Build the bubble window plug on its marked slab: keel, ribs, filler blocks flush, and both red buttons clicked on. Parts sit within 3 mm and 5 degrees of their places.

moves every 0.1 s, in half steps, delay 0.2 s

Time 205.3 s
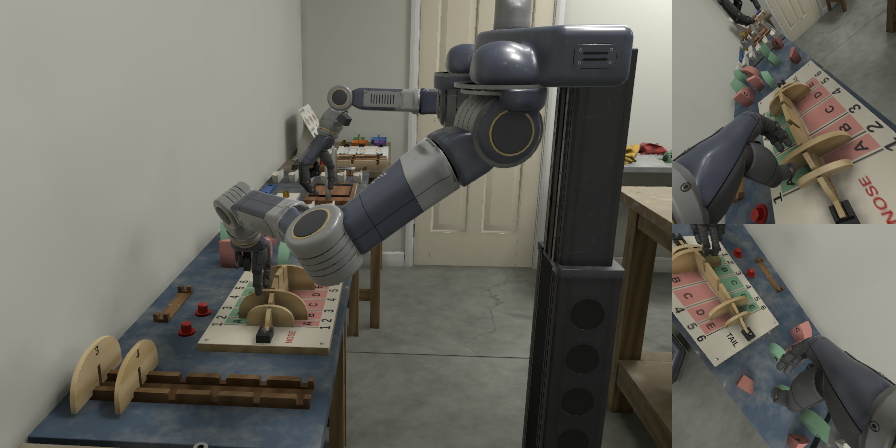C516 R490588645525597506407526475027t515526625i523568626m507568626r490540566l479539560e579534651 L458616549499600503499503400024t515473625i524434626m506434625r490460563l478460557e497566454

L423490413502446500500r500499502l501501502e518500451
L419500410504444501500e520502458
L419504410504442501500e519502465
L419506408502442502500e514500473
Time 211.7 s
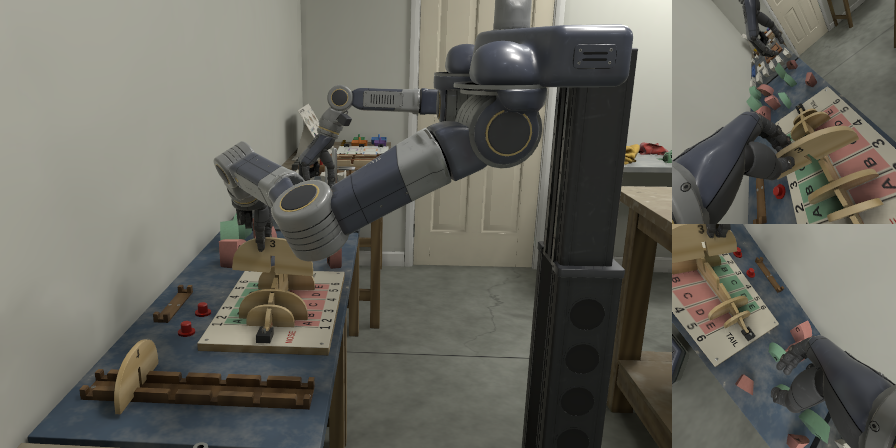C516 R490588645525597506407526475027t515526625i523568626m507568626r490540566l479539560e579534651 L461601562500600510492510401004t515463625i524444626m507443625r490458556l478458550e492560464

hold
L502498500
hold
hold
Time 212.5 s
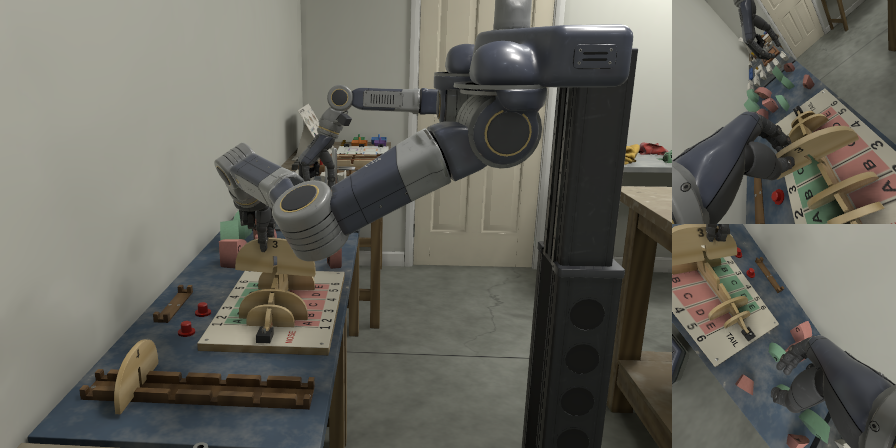C516 R490588645525597506407526475027t515526625i523568626m507568626r490540566l479539560e579534651 L461601563502599510492510401004t515463625i524444626m507443625r490458556l478458550e492560464

L502516498497496494500
L502524498
L502534498
L504540497
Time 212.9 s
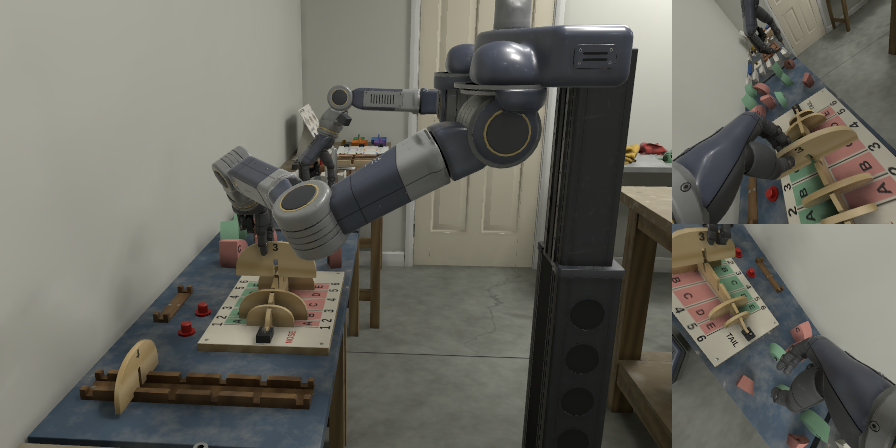C516 R490588645525597506407526475027t515526625i523568626m507568626r490540566l479539560e579534651 L461604563506600508496508400004t516463625i525444626m507443625r490458556l478458550e492562466

L504542497
L502542498
L502540498e505510507
L502536498
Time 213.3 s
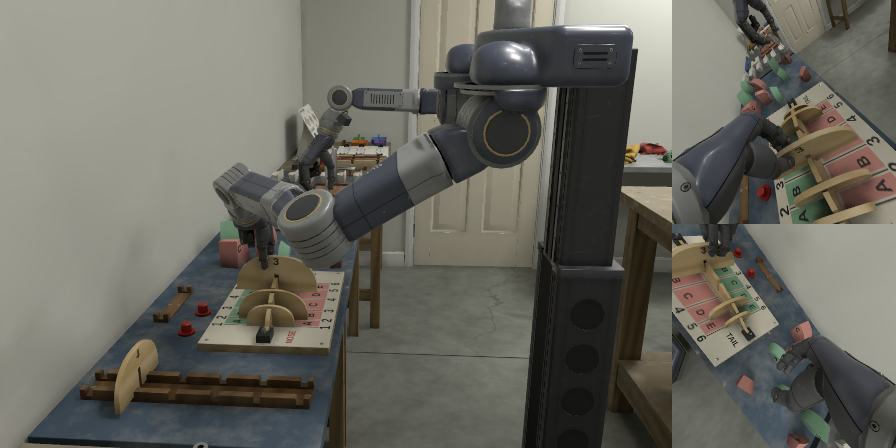C516 R490588645525597506407526475027t515526625i523568626m507568626r490540566l479539560e579534651 L461613563506600508496508400004t516463625i525444626m507443625r490458556l478458550e495566467

L502528498
L502520498
L504514497
L502508498
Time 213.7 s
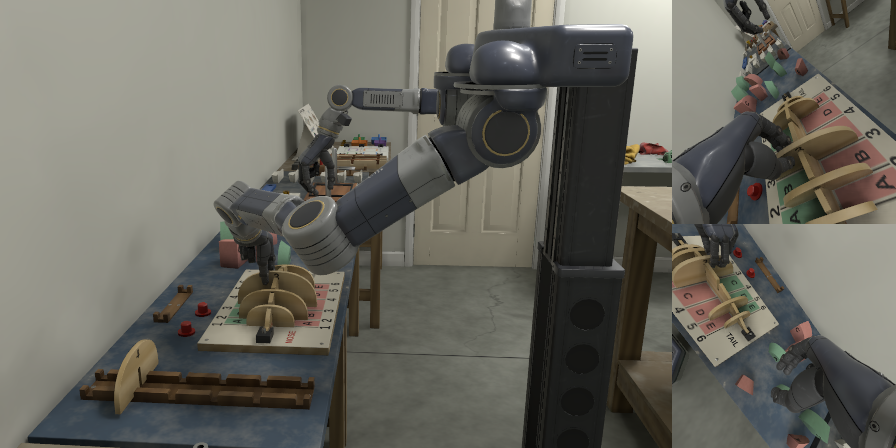C516 R490588645525597506407526475027t515526625i523568626m507568626r490540566l479539560e579534651 L461621563506600508496508400004t516463625i525444626m507443625r490458556l478458550e496568468

hold
hold
L502498498t502490497i498505498m499504499
Lt501497499i499502499m500501499
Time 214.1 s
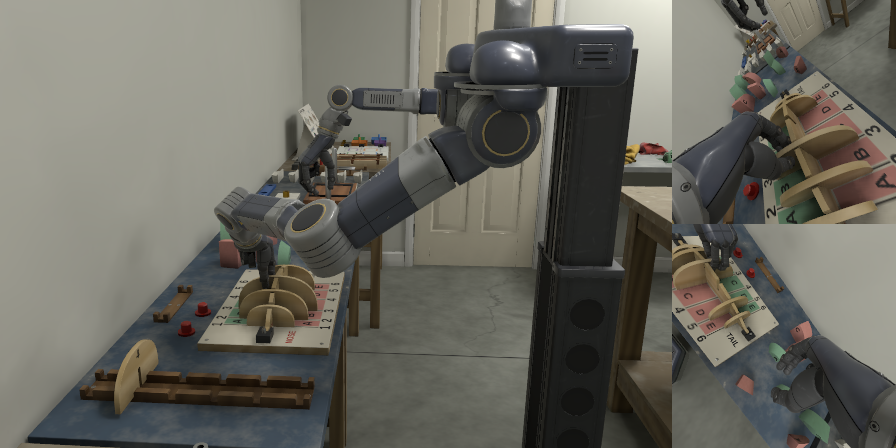C516 R490588645525597506407526475027t515526625i523568626m507568626r490540566l479539560e579534651 L461622563506600508496508400004t516463625i525444626m507443625r490458556l478458550e496568468

Lt500501500i500499500m500499500
Lt500502500i500498500m500498500
Lt500503500i500497500m500497500
L504496497t500504500i500496500m500496500
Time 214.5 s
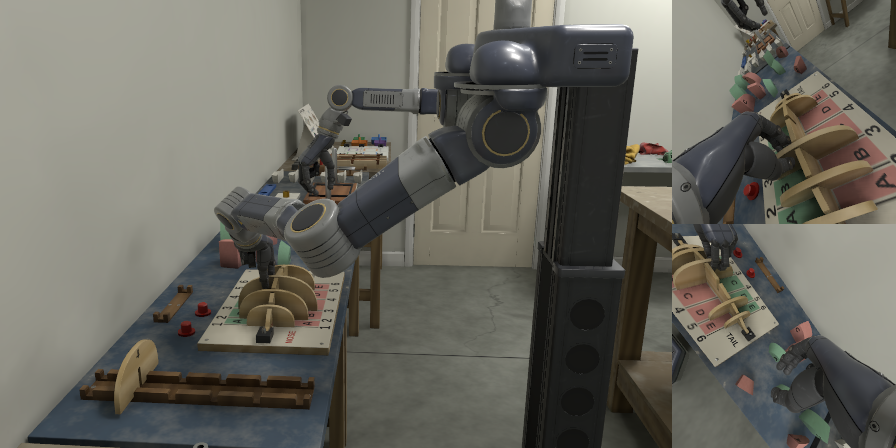C516 R490588645525597506407526475027t515526625i523568626m507568626r490540566l479539560e579534651 L461622563505600508496508400007t516465625i524443626m507442625r490458556l478458550e496568468

L504490497t500509500i500490500m500490500r500500503l500502504
L502482498t500507499m500493500r500501503l500501503
L499464494500496500500r500502507l501502506
L493448483500492500500i499499499r500501504l501501503
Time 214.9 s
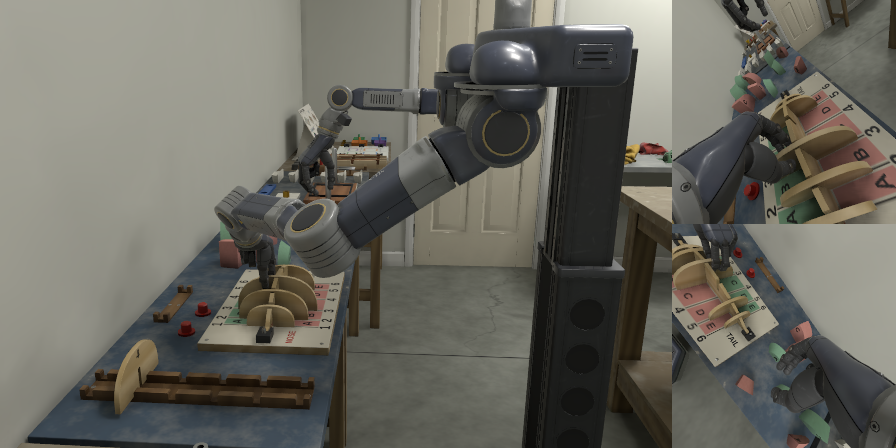C516 R490588645525597506407526475027t515526625i523568626m507568626r490540566l479539560e579534651 L461620563505600508496508400024t515472625i524434626m507433625r490458558l478460553e496568467

L479444459500480500500l500500502e493478457
L465452433498466500500r500500502l500500502
L453476408496454501500
L443496396496446501500r500500502
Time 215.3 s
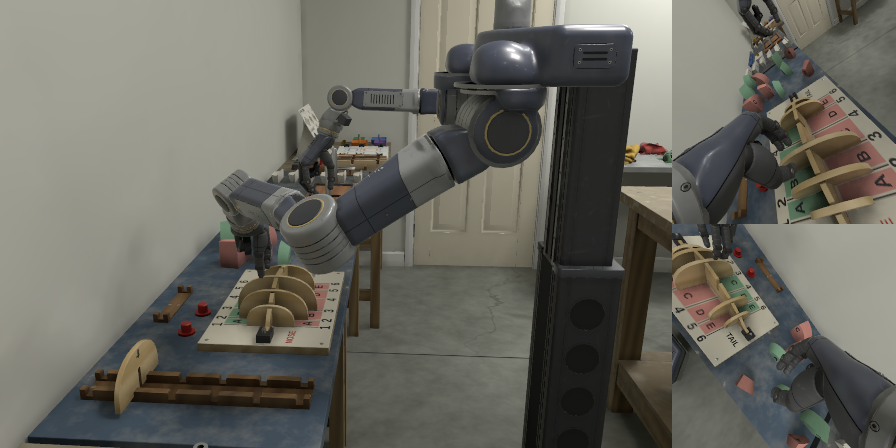C516 R490588645525597506407526475027t515526625i523568626m507568626r490540566l479539560e579534651 L457611557504600508507508401026t515474624i523433625m507433625r490459562l478460556e495564458

L441506394496444501500r500500502l500500502e526502431
L441510394496444501500e525500439
L441510394496444501500l501500501e526504449
L441510394496442501500r500501501e526504459
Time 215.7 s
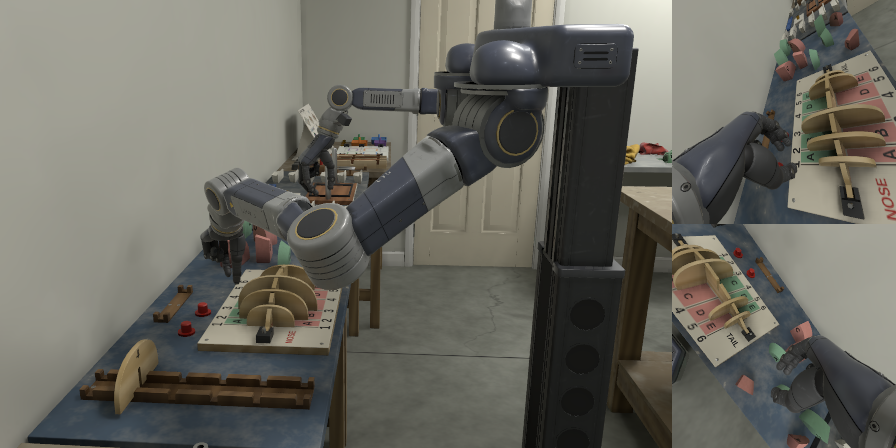C516 R490588645525597506407526475027t515526625i523568626m507568626r490540566l479539560e579534651 L443610531500600506551505414026t515474624i523433625m507433625r490459565l478461559e500565443

L441512394496442499500e521502468
L440512392496444499500e515500477
L440510392496444499500e512500484
L441510394496444499500e505496491
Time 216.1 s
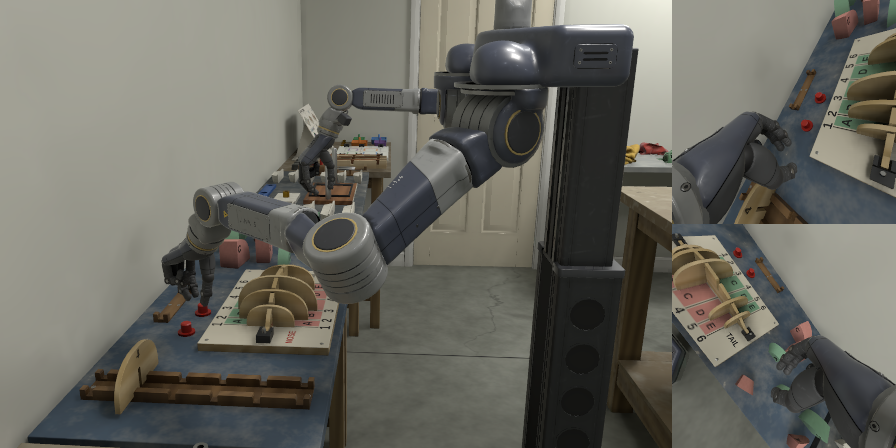C516 R490588645525597506407526475027t515526625i523568626m507568626r490540566l479539560e579534651 L431613511499600504579503439026t515474624i523433625m507433625r490460566l479461559e505566435

L443510398496446499500e497494496
L447508405496450499500e492492501
L461506431498462500500
L477504459498478500500
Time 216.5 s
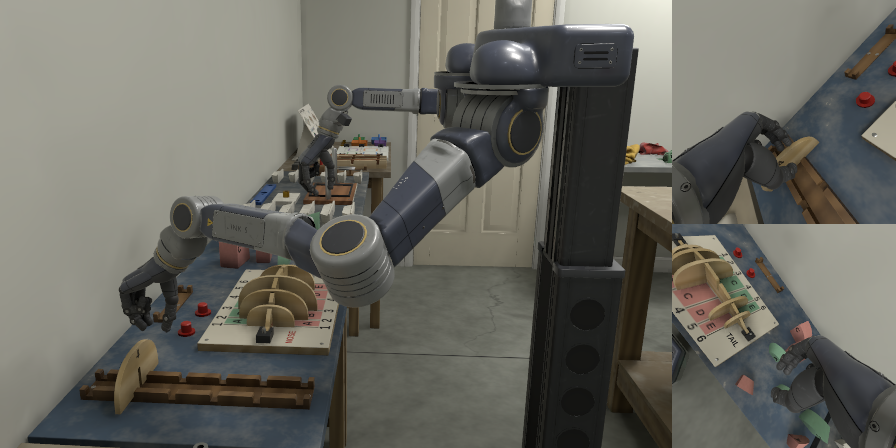C516 R490588645525597506407526475027t515526625i523568626m507568626r490540566l479539560e579534651 L416615486500600500598500480026t515474624i523433625m507433625r490460566l479461559e506565433

L491500479498490500500
L499498492500496500500
hold
hold
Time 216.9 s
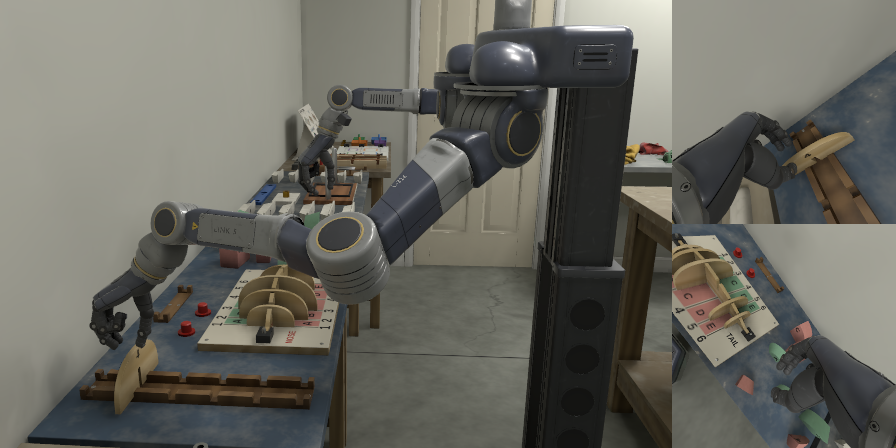C516 R490588645525597506407526475027t515526625i523568626m507568626r490540566l479539560e579534651 L413616480500600500600500491026t515474624i523433625m507433625r490460566l479461559e505564434

L502508498
L502518498
L502532498
L500540498500498500500
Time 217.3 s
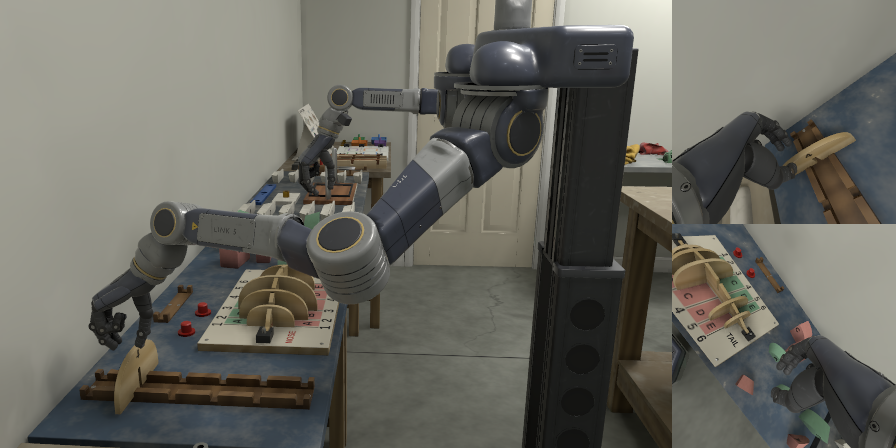C516 R490588645525597507407526475027t515526625i523568626m507568626r490540566l479539560e579534651 L413618480500600500600500492026t515474624i523433625m507433625r490460566l479461559e505565435

L499534496
L501520496
L504510497
hold
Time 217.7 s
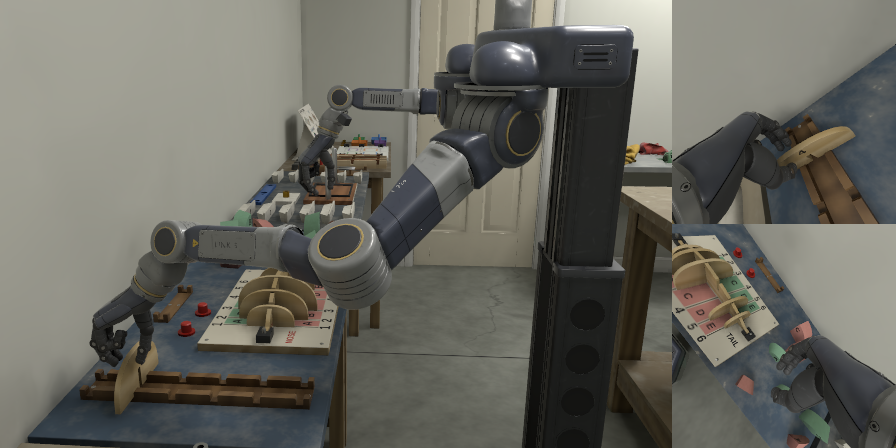C516 R490588645525597506407526475027t515526625i523568626m507568626r490540566l479539560e579534651 L412624480501600500600499492026t515474624i523433625m507433625r490460566l479461559e506568436

hold
hold
Lt500496500i500504500m500505500
hold
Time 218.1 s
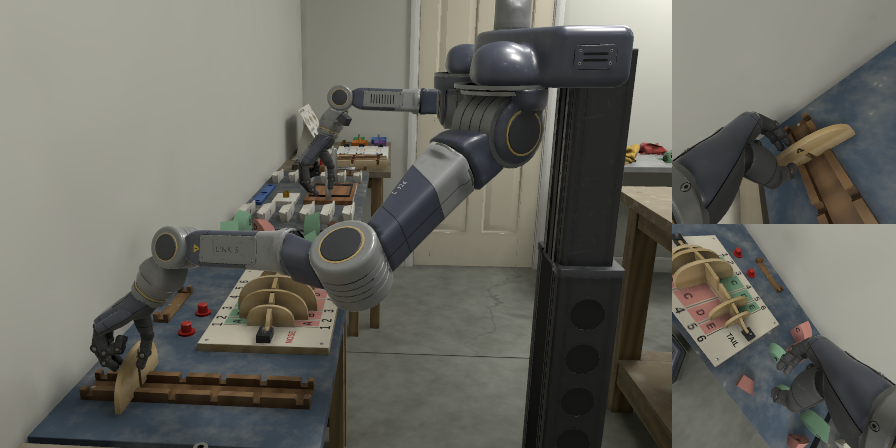C516 R490588645525597506407526475027t515526625i523568626m507568626r490540566l479539560e579534651 L412625480501600500600499492026t515474624i523433625m507433625r490460566l479461559e506568437

Lt500496500m500505500
Lt499496500i500504500m500505500
Lm500505500
Lt500496500i500504500m500505500
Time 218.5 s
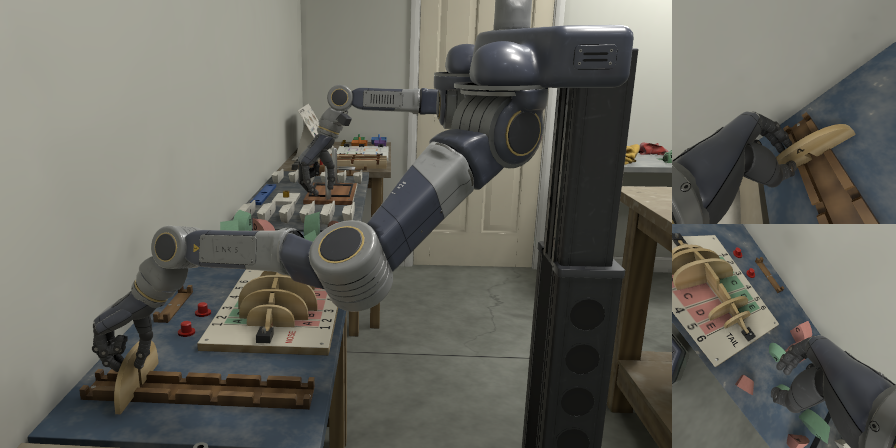C516 R490588645525597506407526475027t515526625i523568626m507568626r490540566l479539560e579534651 L412625480501600500600499492017t516470624i523437625m507438625r490460566l479461559e506568437

Lt500496500i500504500m500505500
Lt500496500i500504500m500505500
Lt500501500i500504500m500501500
Lt500501500i500504500
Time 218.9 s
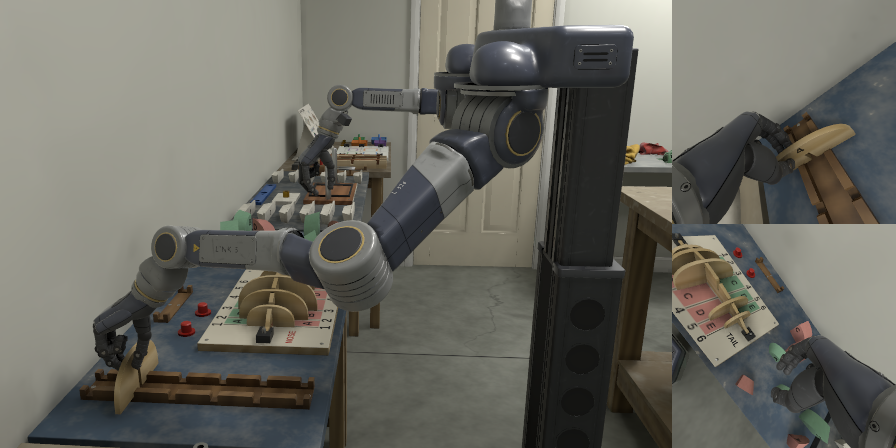C516 R490588645525597506407526475027t515526625i523568626m507568626r490540566l479539560e579534651 L412625480501600500600499492008t515466624i523442625m507444626r490460566l479461559e506568437

Li500504500
Li500505500
Lt500494499i500501500m499503499
Lt501489497i499502498m499505498r500499498l500500498
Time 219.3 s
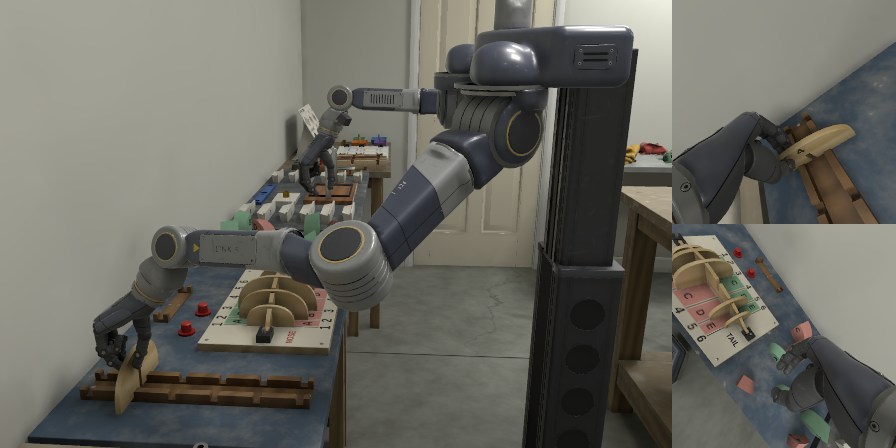C516 R490588645525597506407526475027t515526625i523568626m507568626r490540566l479539560e579534651 L412625480501600500600499492008t515468625i524446626m507444626r490460566l479461559e506568437

Lt501486495i499504497m499506497r500500497
Lt501488496l500500497
L502494498i499506498r500500497
L502484498m500506498r500500497l501499498
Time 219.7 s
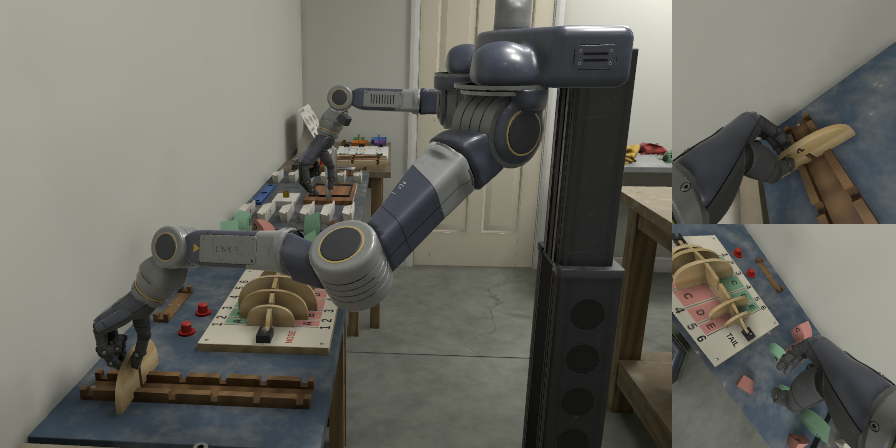C516 R490588645525597506407526475027t515526625i523568626m507568626r490540566l479539560e579534651 L412625480501600500600499492005t515465624i524445625m506446625r490460564l479461558e506568437

L502466502r500500497l501499498e493482493
L505448505500502502500e492476489
L514436522500512500500i498506498r500500497l500500498e492476489
L528428550500524500500e491478491
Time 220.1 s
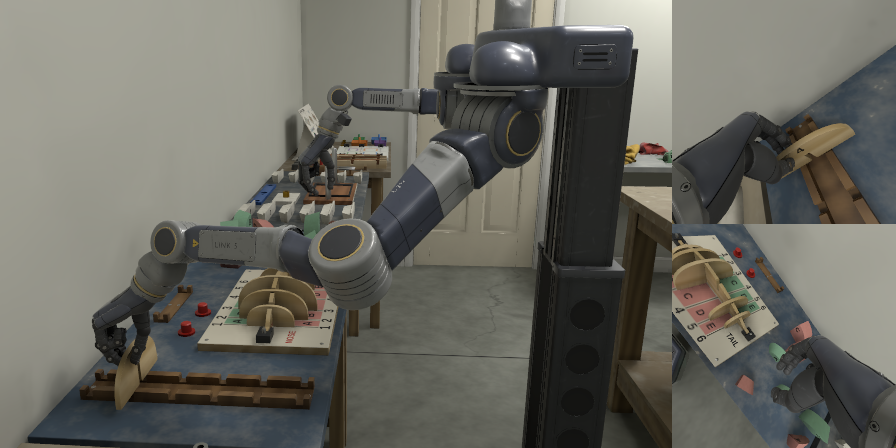C516 R490588645525597506407526475027t515526625i523568626m507568626r490540566l479539560e579534651 L412621480500600500600500492004t515465624i524445625m506446626r491460561l479460555e505565435

L542432576500536500500r499499497l500500498e488480498
L552448597500546500500e485484508
L558464608500550500500e482490517
L560480612500552500500r500499499l500499499e480494525
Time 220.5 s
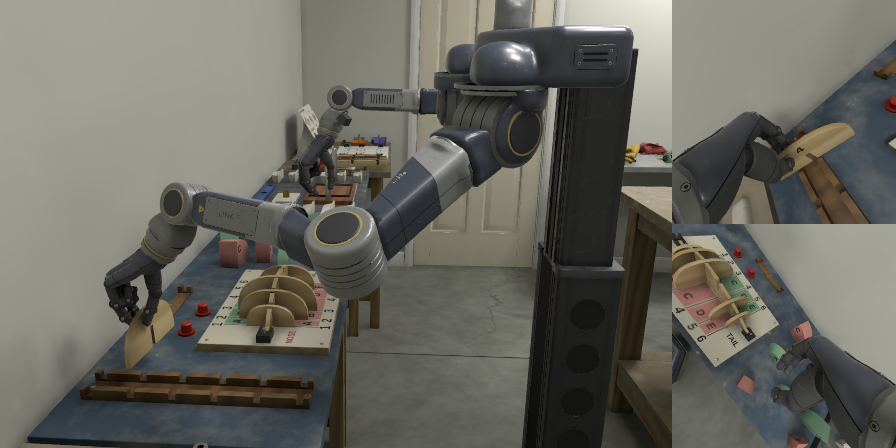C516 R490588645525597507407526475027t515526625i523568626m507568626r490540566l479539560e579534651 L420605496500600500594500467004t515465624i523445625m506446625r490460557l479460552e503561434

L558488612502552500500e479496534
L558490610502552500500e476494540
L560490610500552498500r500498499l500499499e473494547
L560490610500552498500e470492555
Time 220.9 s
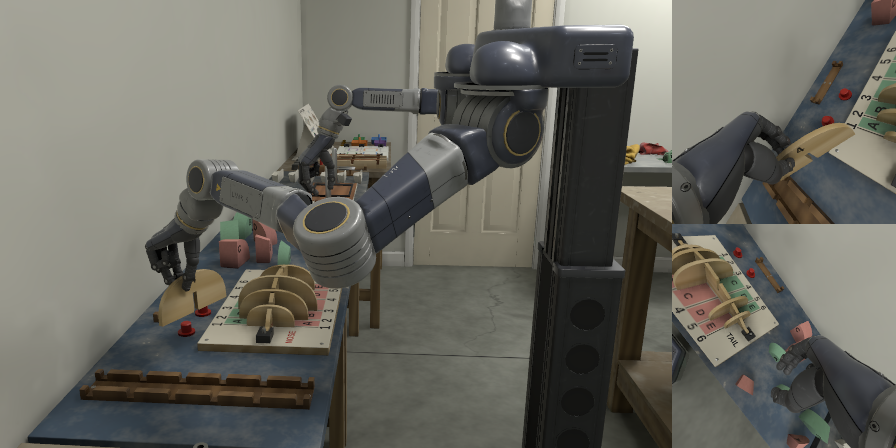C516 R490588645525597506407526475027t515526625i523568626m507568626r490540566l479539560e579534651 L432602518500600500578500437004t515465624i523445625m506446625r490459557l478459552e499560440

L558490610502552500500e472492563
L558490608502550500500e474490569
L560488608502550500500e476488577
L560488610502552500500e479488586
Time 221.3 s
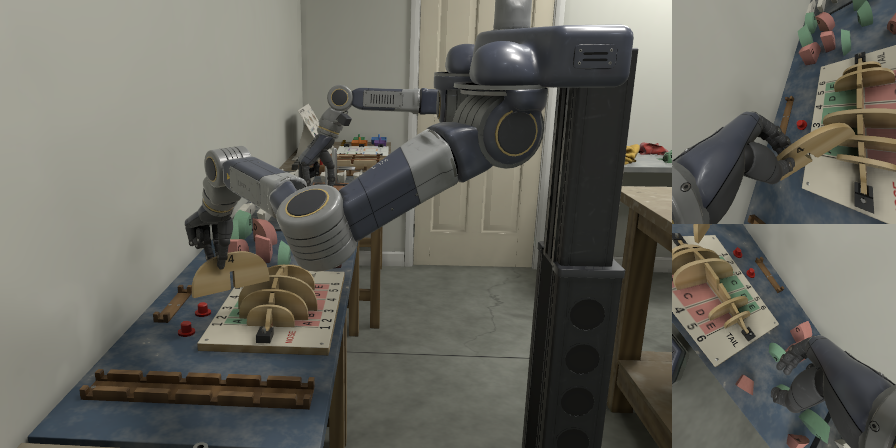C516 R490588645525597506407526475027t515526625i523568626m507568626r490540566l479539560e579534651 L446600546500600499543499410004t515465624i523445625m506446625r490457556l478458551e493558454

L558496608502550500500e484490594
L555506603500548500500e493492598
L546512584500540500500e502496587
L533514556502528500500e505500560
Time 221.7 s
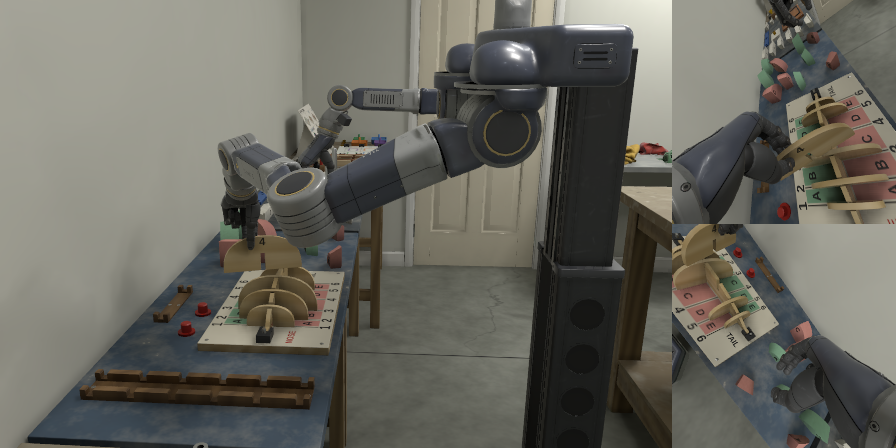C516 R490588645525597506407526475027t515526625i523568626m507568626r490540566l479539560e579534651 L458600570500600499506499400004t515465624i523445625m506446625r490457556l478458551e489555474

L519512527502514502500
L507504509502506502500
L504500499
hold
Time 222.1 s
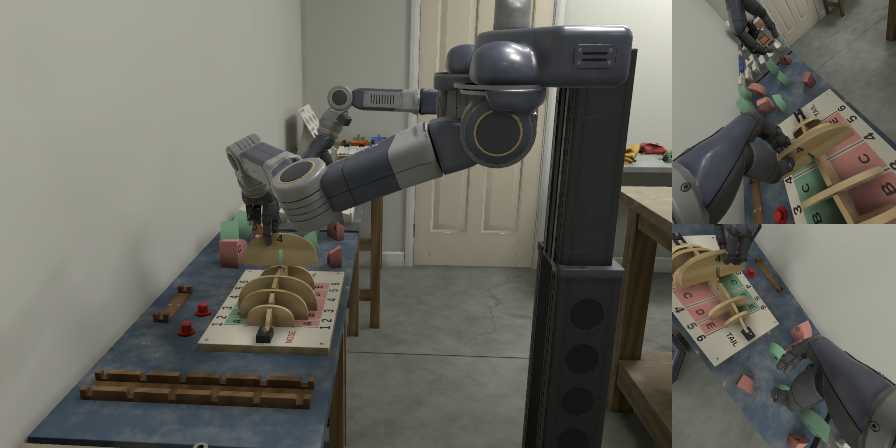C516 R490588645525597506407526475027t515526625i523568626m507568626r490540566l479539560e579534651 L462603578500600500492500400004t515465624i523445625m506446625r490457556l478458551e490555482

hold
hold
Lt500489497m500506497
L504500497502500502500
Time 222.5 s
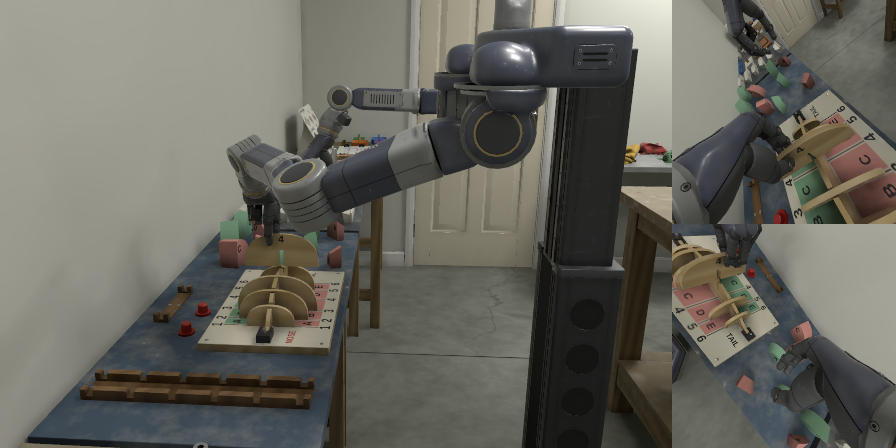C516 R490588645525597506407526475027t515526625i523568626m507568626r490540566l479539560e579534651 L462603579500600500491500400004t515465624i523445625m506446625r490457556l478458551e490555482

L504502497507502503500
L504502497509502505500
L504502497507500505500
L504508497
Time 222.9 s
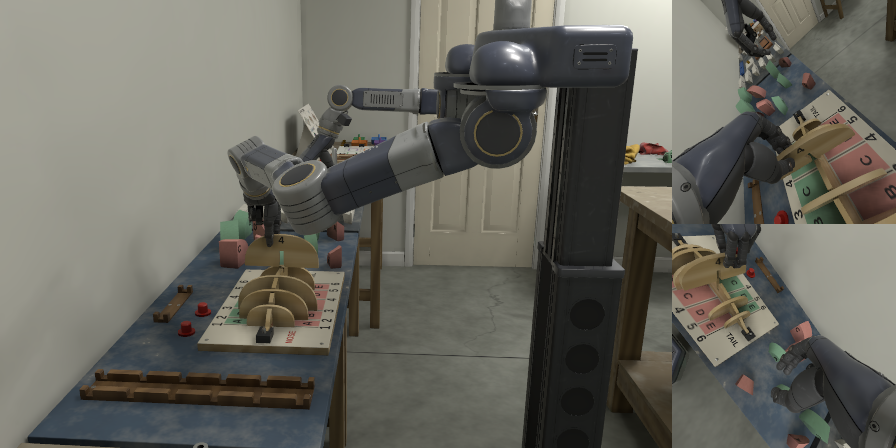C516 R490588645525597506407526475027t515526625i523568626m507568626r490540566l479539560e579534651 L463603579498600503491503400004t515465624i523446625m507446625r490457556l478458551e491557481

L504516497
L502524498
L502532498
L504538497
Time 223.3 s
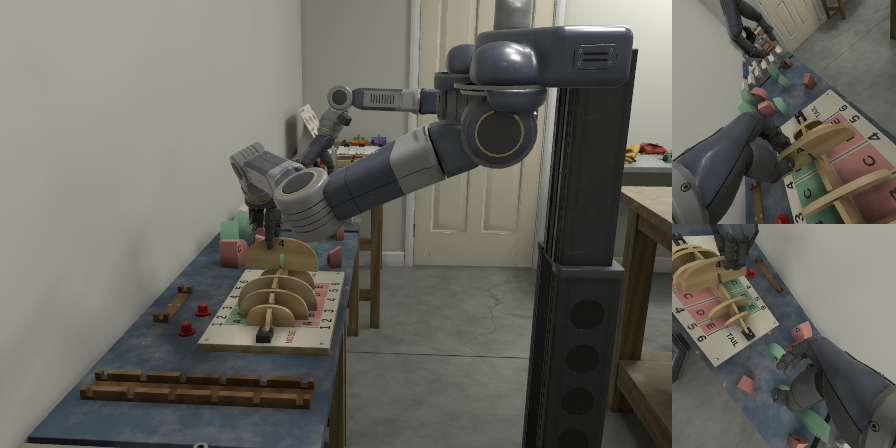C516 R490588645525597506407526475027t515526625i523568626m507568626r490540566l479539560e579534651 L463606579497600505491505401004t515465624i523446625m507446625r490457556l478458551e492560480

L504540497
L502540498
L502536498
L504532497e507508505
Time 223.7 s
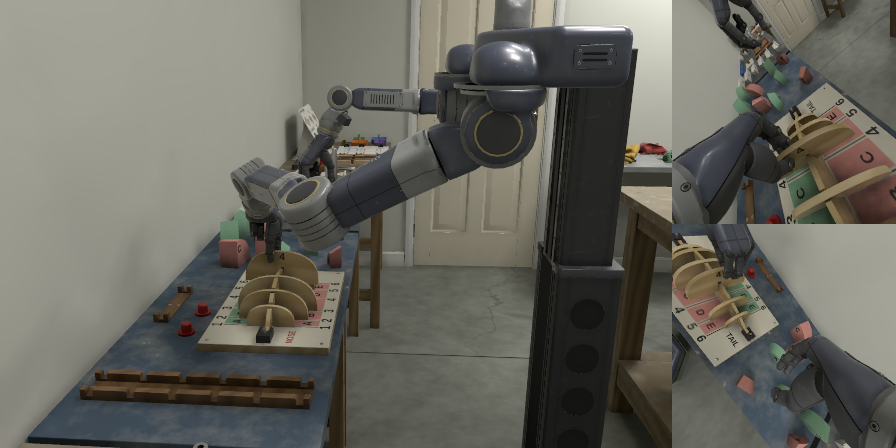C516 R490588645525597506407526475027t515526625i523568626m507568626r490540566l479539560e579534651 L463615579497600505491505401004t515465624i523446625m507446625r490457556l478458551e494564481

L502526498e505504505
L502520498e505506505
L504512497e503506506
L504506497e503502504
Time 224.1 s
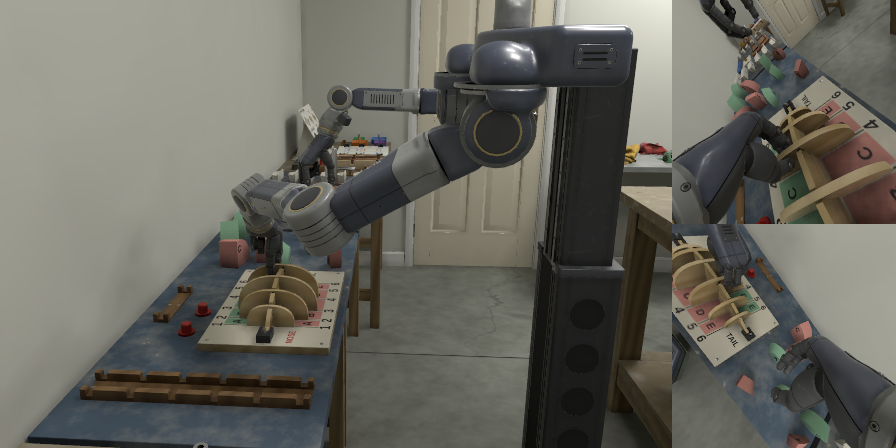C516 R490588645525597506407526475027t515526625i523568626m507568626r490540566l479539560e579534651 L463622579497600505491505401004t515465624i523446625m507446625r490457556l478458551e495566482

hold
hold
hold
Lt500495499i500503499m500503499
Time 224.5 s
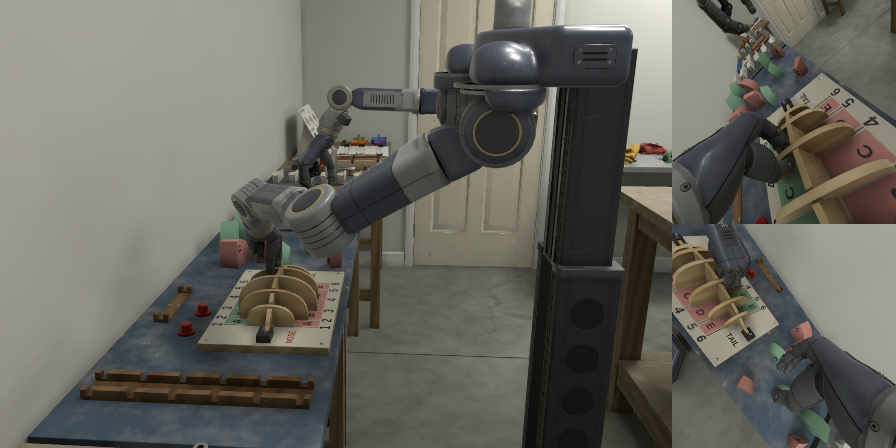C516 R490588645525597506407526475027t515526625i523568626m507568626r490540566l479539560e579534651 L463623579496600505491505401004t514465624i523446625m507446625r490457556l478458551e495566482

Lt501500500i501500500m500501500
Lt500501500i500498500m500498500
L504498497t500502500i500497500m500497500
Lt500503500i500496500m500496500
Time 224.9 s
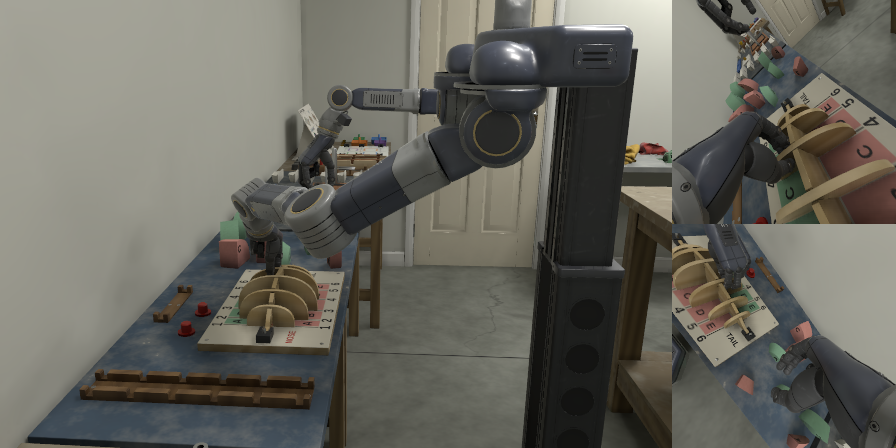C516 R490588645525597506407526475027t515526625i523568626m507568626r490540566l479539560e579534651 L463623579496600505491505401007t514467625i524445625m507445626r490457556l478458551e495566482

Lt500507500i500490500m500490500r500501502l500501501
L502492498t501507500i500489500m500489500r500503503l501502505
L502484498t501504500i500492500r500502506l500501503
L502470498r500501504l501502505
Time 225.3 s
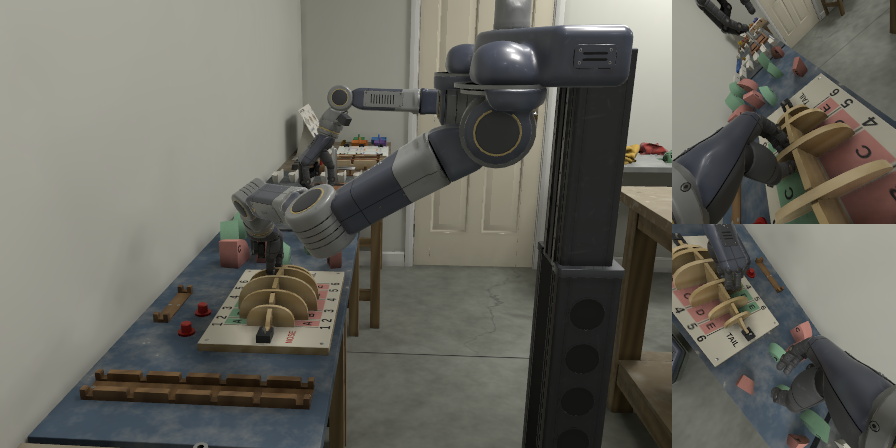C516 R490588645525597506407526475027t515526625i523568626m507568626r490540566l479539560e579534651 L463623579497600505491505401022t514473625i524436625m507436626r490458557l478459552e495566482

L502456498l500500503
L502446498r500500502l500500503
L502444498m499500500r500500502l500500502
L502456498r500500502
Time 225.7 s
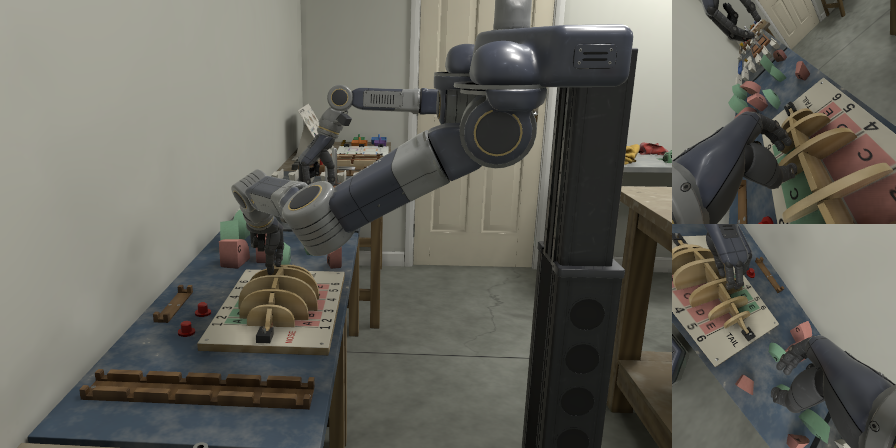C516 R490588645525597506407526475027t515526625i523568626m507568626r490540566l479539560e579534651 L463614579496600505491505401027t515474625i524432625m507432626r490460562l478460557e493563481

L502472498r500500502
L502486498r500500502l500500501
L502494498r500500502e496492501
Ll501501501e498494500
